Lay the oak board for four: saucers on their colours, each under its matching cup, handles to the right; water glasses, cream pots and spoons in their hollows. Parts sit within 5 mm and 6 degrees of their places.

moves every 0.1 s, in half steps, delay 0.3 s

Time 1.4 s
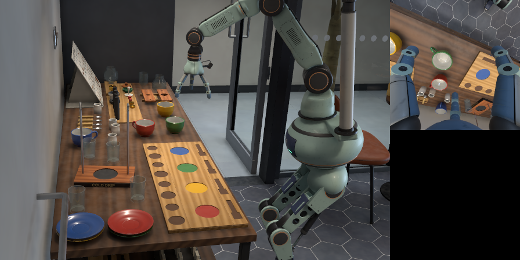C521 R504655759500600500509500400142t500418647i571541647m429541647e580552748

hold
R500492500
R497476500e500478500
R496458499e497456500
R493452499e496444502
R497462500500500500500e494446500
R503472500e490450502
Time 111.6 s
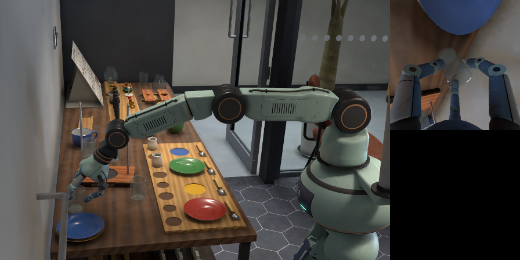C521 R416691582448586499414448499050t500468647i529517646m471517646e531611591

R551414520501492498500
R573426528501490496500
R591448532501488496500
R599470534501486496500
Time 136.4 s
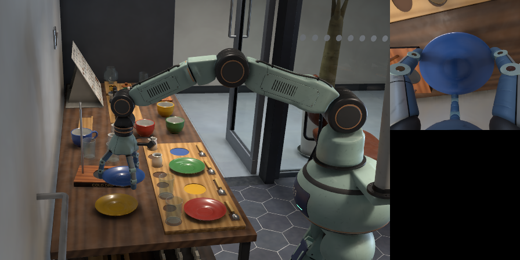C521 R454676599499600500455500411130t500429648i566538646m438536648e534579599

R567504588501498498500
R566508590501498498500
R562508591
R553508595501498498500
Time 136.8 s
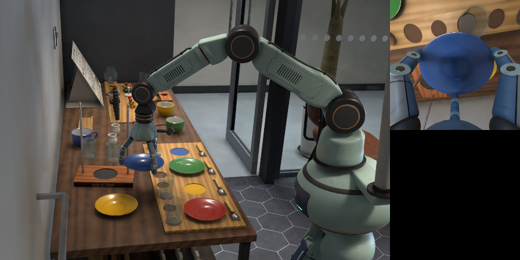C521 R469675618499600500456499410130t500429648i566538646m438535648e542565608

R548510598501496498500
R543510601
R536508603500498500500
R529510605t500515502m522490503
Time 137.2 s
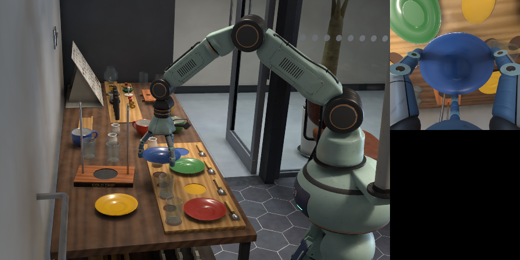C521 R481677640500600500458500409130t500429648i566538646m438535648e547561619

R522510607
R516510611501498498500
R514508611
R513512608502498501500
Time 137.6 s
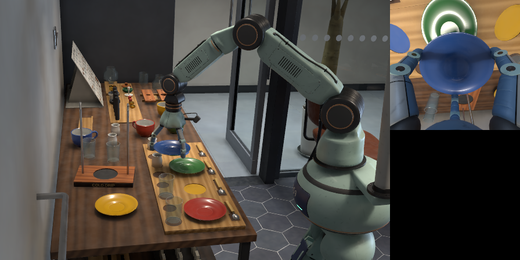C521 R488679663500600499459499409130t500429648i566538646m438536648e549564631

R512520607502498501500
R511532601
R511546593500498500500
R507556566
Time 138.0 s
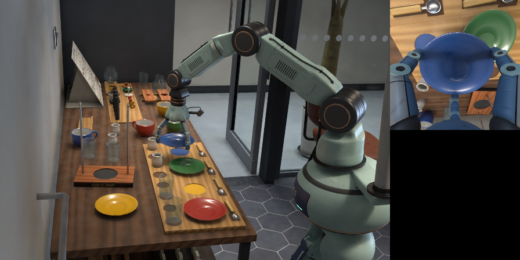C521 R491683687500600499461499408130t500429648i566538646m438536648e550573644

R505556538
R501534514
hold
hold
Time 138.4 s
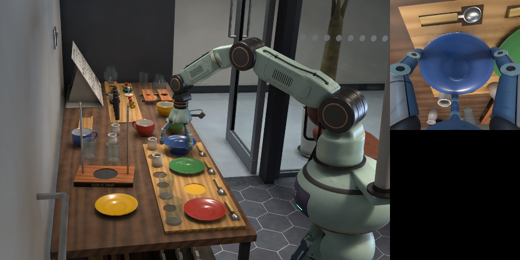C521 R493694702500600499462499408130t500429648i566538646m438536648e550588654

hold
hold
Ri475484504
hold
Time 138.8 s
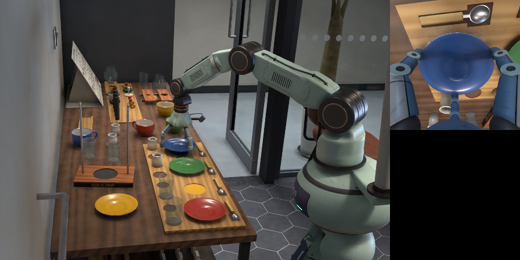C521 R493695703500600499462499408130t500429648i566538646m438536648e550589654

R500496500
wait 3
R501508496502500501500
R502516494
R501518496
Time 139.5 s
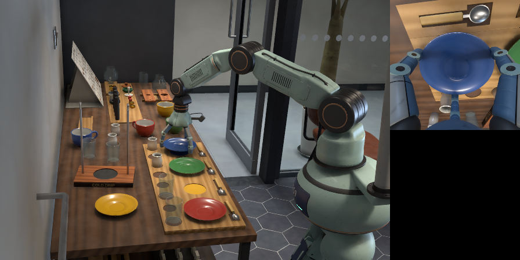C521 R493695703500600499462499408130t500429648i567537646m438536648e550589654

R500514497
R500508500
R500504500
hold
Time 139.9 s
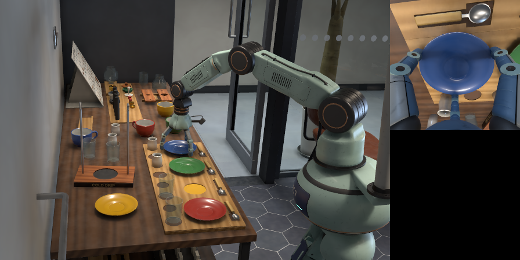C521 R493698702499600500462500408130t500429648i567537646m438536648e549590654

hold
R500502500t500507501i487493503m511494502
Rt500501500i500500501m500500501
Rt500498500i502501500m498501500
Rt500496500i503502500m497502500
Rt500495501i503502500m495503500
